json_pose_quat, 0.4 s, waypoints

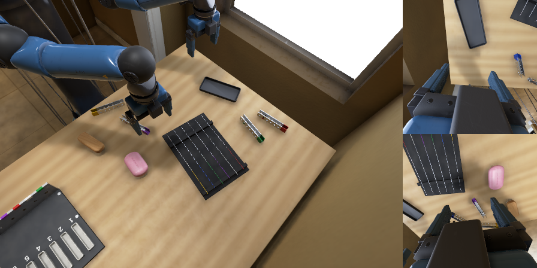R 495 96 159, 0 0 -100, 0 -100 0, 94. L 348 406 158, 0 0 -100, 0 -100 0, 94. Base. Camera 843 -35 754, -34 32 -89, 64 77 4
{"right": {"position": [0.495, 0.096, 0.159], "rotation": [0.002, 1.000, 0.000, 0.000], "gripper": 0.094}, "left": {"position": [0.348, 0.406, 0.158], "rotation": [0.000, -1.000, 0.000, 0.000], "gripper": 0.094}, "base": [0.000, 0.000, 0.000]}

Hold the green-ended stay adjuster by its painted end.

{"right": {"position": [0.495, 0.093, 0.159], "rotation": [0.000, 1.000, 0.000, 0.000]}, "left": {"position": [0.348, 0.403, 0.159], "rotation": [0.002, -1.000, 0.000, 0.000]}, "base": [0.000, 0.036, -0.032]}
